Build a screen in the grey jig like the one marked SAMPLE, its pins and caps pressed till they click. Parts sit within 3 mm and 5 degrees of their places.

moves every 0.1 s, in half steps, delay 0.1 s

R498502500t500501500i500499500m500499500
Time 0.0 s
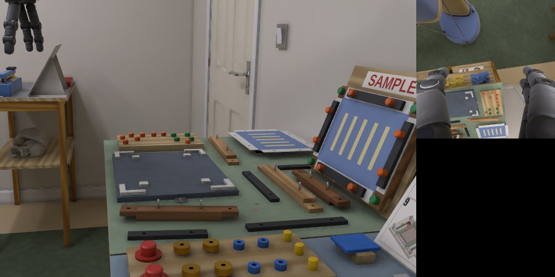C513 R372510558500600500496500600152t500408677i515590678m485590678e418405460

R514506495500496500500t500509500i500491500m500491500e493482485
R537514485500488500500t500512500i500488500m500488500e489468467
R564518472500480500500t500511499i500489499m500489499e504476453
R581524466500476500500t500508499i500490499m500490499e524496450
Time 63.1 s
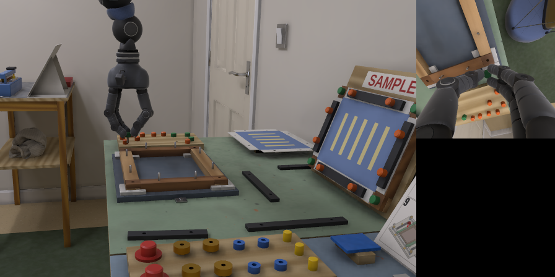C513 R448563540501600500401501512005t500486677i515513678m485513678e458434442

R487508489
R496504496500498500500
hold
R498502500
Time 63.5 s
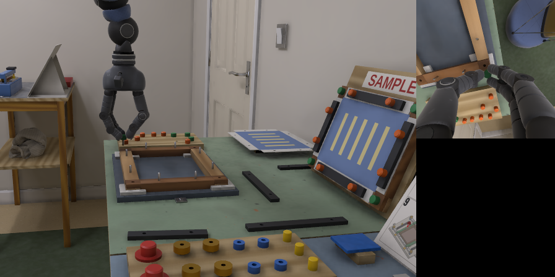C513 R446564538500600500400500505005t500486677i515513678m485513678e458432440

hold
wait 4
R505504489
R510506479
R509506483
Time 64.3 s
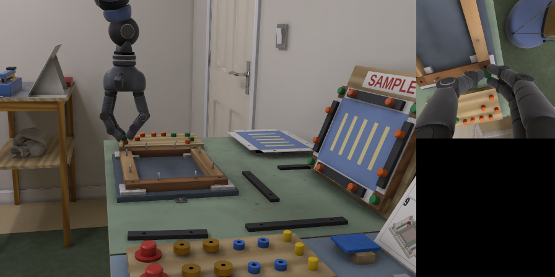C513 R447565537500600500400500506005t500486677i515513678m485513678e458433440

R502506496
R498508504
R498510504
R498512502
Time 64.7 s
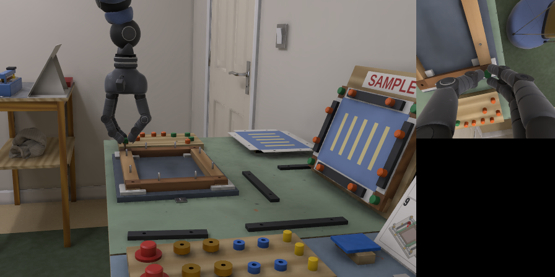C513 R448566535500600500400500506005t500486677i515513678m485513678e459433438

R498510500
R498508500
Rm500498500
hold
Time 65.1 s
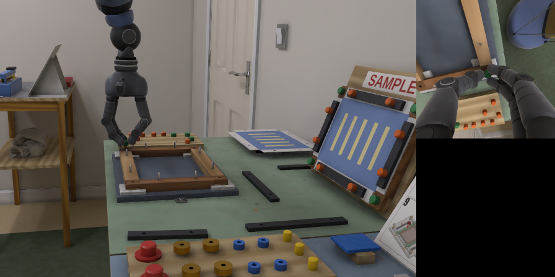C513 R448568535500600500400500506005t500486677i515513678m485513678e459435438

R498504502
hold
hold
Rm500498499
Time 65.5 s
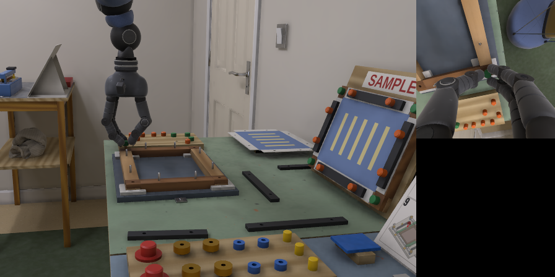C513 R448568536500600500400500506005t500486677i515513678m485513678e459435439

Rt500501499i500500499m500500499
Rt500496500i500505500m500504500
Rt500493500i500507500m500507500
Rt500492500i500507500
Rt500495500i500506500m500506500
Rt500498500m500503500
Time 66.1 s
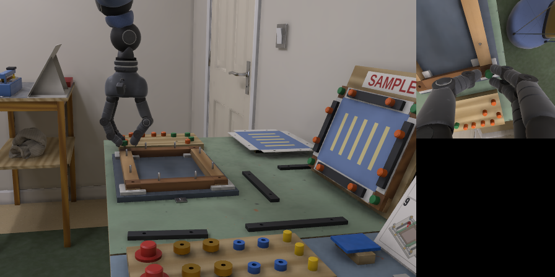C513 R448568536500600500400500506018t500479677i515519678m485520678e459435439

Ri500501500m500501500
Rm500499500
Ri500499500
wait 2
R498486500
R496474500
